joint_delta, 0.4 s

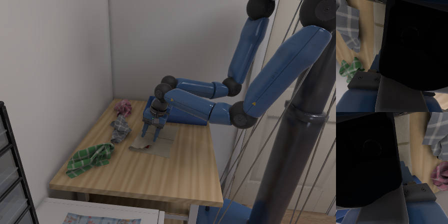R joints -14 4 97 -6 -89 -64, 501 -133 41, 23 -5 -97, 95 -20 23, 44. L joints -30 16 82 -4 -85 -72, 525 -19 42, 23 -4 -97, -95 21 -23, 44. Torso joints 780. Base. Camera 480 828 583, -3 -90 -44, -100 0 6

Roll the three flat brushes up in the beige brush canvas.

R497491513521455504476 L498490518515449500477 B500500500
